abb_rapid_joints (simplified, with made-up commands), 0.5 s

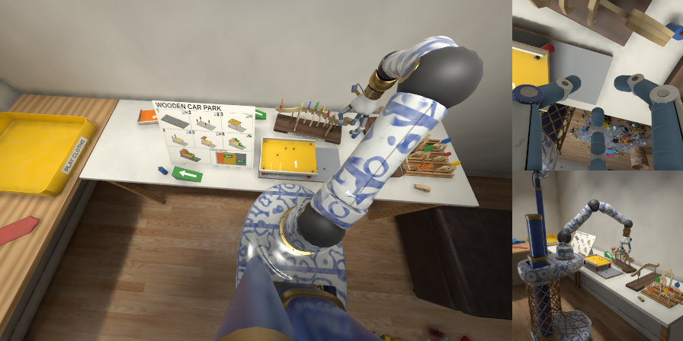R joints 32 38 9 86 -6 64 84, 500 -211 186, -13 6 -99, -27 -96 -3, 46, tips 0 -31 147, 27 16 147, -27 16 146. Torso joints 524. Base. Camera -1 155 784, 40 3 -92, 7 -100 0
MoveAbsJ [31.9,38.4,9.1,86.3,-5.9,64.2,84.2], v10, fine, tool0;
g_MoveTo 46.3;
Set_thumb [0.0,-31.2,146.7];
Set_index [26.8,15.6,146.6];
Set_middle [-26.9,15.8,146.2];
Set_torso [523.9];
Set_base [0.0,0.0,0.0];

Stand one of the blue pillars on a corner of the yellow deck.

MoveAbsJ [33.6,50.6,3.8,60.3,-0.6,75.3,95.7], v300, fine, tool0;
Set_thumb [0.0,-31.3,146.6];
Set_index [26.5,15.2,146.5];
Set_middle [-27.4,16.5,146.9];
Set_base [-0.1,-0.1,0.0];
